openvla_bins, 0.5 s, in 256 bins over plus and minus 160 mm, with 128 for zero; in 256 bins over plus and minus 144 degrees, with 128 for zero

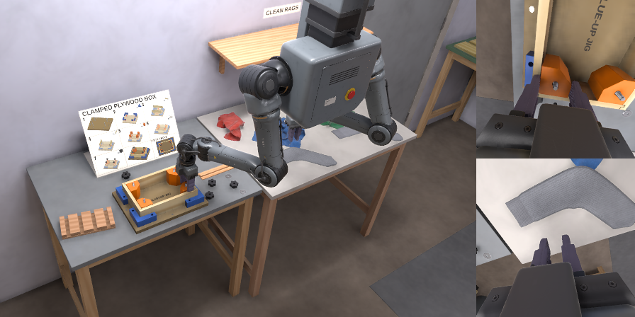R 254 -97 2099, -9 76 64, 92 -19 35, 22. L -213 107 1909, -8 76 64, -55 -57 61, 49. Base. Camera 1420, 8 -76 -64

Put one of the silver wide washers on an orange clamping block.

128 128 128 128 128 128 60 128 125 126 128 128 128 161 128 128 128
